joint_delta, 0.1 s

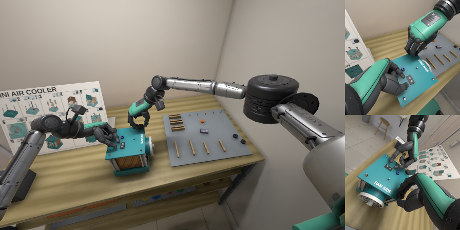R joints 82 22 -95 67 116 -52 -53, 527 18 170, 0 1 -100, 6 100 1, 19, tips 14 29 124, 24 63 125, 6 62 125, -10 43 56, -22 42 51. L joints 22 31 -17 100 63 -79 24, 460 122 166, -36 -53 -77, -93 26 25, 5, tips 15 -32 124, 16 -60 124, 6 -44 74, -10 -40 66, -22 -39 59. Torso joints 371. Base. Head -14 41. Camera 88 -21 616, 72 -18 -67, -23 -97 0

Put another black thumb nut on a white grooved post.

R497490502482504494492503t500498500i500502500m500502500r500500500l500500500 L499496489481491501494517t500500500i492466501m499500500r500500499l501500500 B500500500 E500500
